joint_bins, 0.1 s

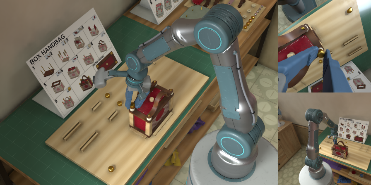R joints -9 15 126 12 32 38, 459 98 165, 9 13 -99, 61 77 16, 20. Torso joints 176. Camera -260 774 1404, 45 -46 -76, -71 -70 0

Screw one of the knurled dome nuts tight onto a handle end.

125 127 129 117 125 178 0 128
